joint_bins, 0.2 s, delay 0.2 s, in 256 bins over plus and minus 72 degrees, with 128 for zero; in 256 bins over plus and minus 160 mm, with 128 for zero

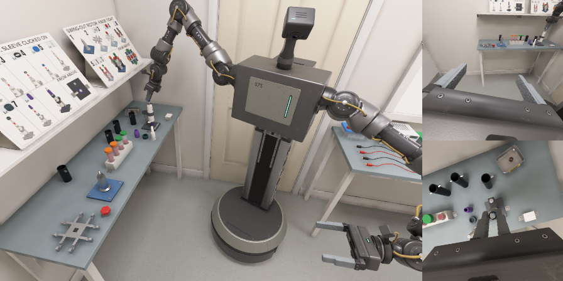R joints 14 132 -75 122 -21 -12 -13, 165 -728 213, 13 -41 -90, -95 -31 0, 17. L joints 36 73 -47 97 -27 47 -138, 511 350 230, 31 -93 -20, -94 -27 -20, 110. Torso joints 742. Base. Camera 972 235 828, -67 -42 -61, -55 83 4

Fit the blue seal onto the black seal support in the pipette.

128 128 128 128 128 128 128 99 128 128 128 128 128 128 128 255 128 128 128 128
